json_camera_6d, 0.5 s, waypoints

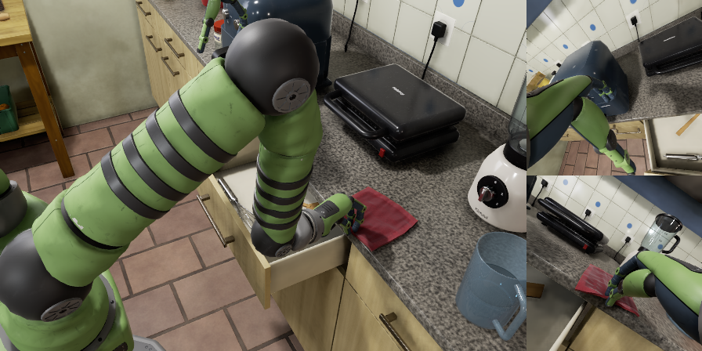R 185 113 986, 47 43 78, 67 -74 0, 0, tips 14 33 146, 24 49 145, 7 48 145. L -103 -338 1141, 0 77 64, -70 46 -55, 118, tips 15 27 141, 23 -110 144, 6 -110 144. Camera 893, 0 -77 -64
{"right": {"position": [0.185, 0.113, 0.986], "rotation": [-0.572, -0.523, 0.631, 0.675, -0.738, 0.000], "gripper": 0.000, "thumb": [0.014, 0.033, 0.146], "index": [0.024, 0.049, 0.145], "middle": [0.007, 0.048, 0.145]}, "left": {"position": [-0.103, -0.338, 1.141], "rotation": [0.714, 0.451, -0.535, -0.700, 0.459, -0.548], "gripper": 0.118, "thumb": [0.015, 0.027, 0.141], "index": [0.023, -0.110, 0.144], "middle": [0.006, -0.110, 0.144]}}

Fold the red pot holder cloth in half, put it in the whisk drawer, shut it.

{"right": {"position": [0.190, 0.099, 0.977], "rotation": [-0.574, -0.522, 0.631, 0.760, -0.626, 0.173], "gripper": 0.000, "thumb": [0.016, 0.048, 0.145], "index": [0.021, 0.039, 0.140], "middle": [0.006, 0.043, 0.142]}, "left": {"position": [-0.103, -0.338, 1.141], "rotation": [0.714, 0.451, -0.535, -0.700, 0.459, -0.547], "gripper": 0.118, "thumb": [0.015, 0.027, 0.141], "index": [0.023, -0.110, 0.144], "middle": [0.006, -0.110, 0.144]}}
